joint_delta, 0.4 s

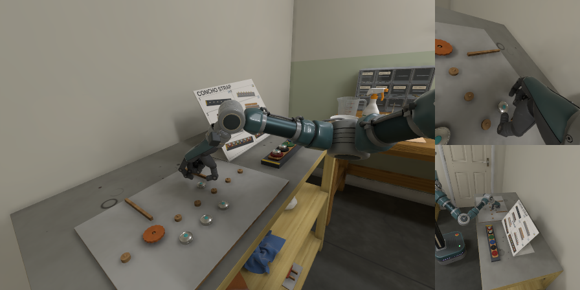R joints 39 46 -32 98 48 -73 17, 604 -229 29, 0 0 -100, 98 22 0, 25, tips 17 19 106, 17 74 108, 6 43 74, -10 40 66, -21 39 60. Torso joints 654. Base. Camera 283 194 352, 47 -80 -37, -88 -47 -9

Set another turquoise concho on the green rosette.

R476499497489489530494501t500500500i500500500m500500500r500500500l499500500 B500500500
